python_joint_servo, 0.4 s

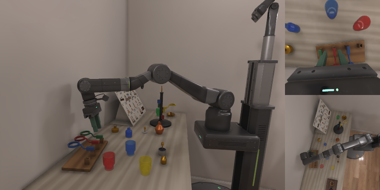R joints -22 76 15 5 101 25, 742 234 129, -23 0 -97, 3 100 0, 36. Torso joints 438. Base. Camera 447 1009 450, 8 -98 -18, -100 -9 2
arm.servo_j([-0.391, 1.327, 0.262, 0.095, 1.764, 0.431])
arm.gripper.move(0.036)
torso.move(0.438)
base.move(0.000, 0.000, 0.000)

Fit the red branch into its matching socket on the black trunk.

arm.servo_j([-0.400, 1.348, 0.214, 0.070, 1.745, 0.403])
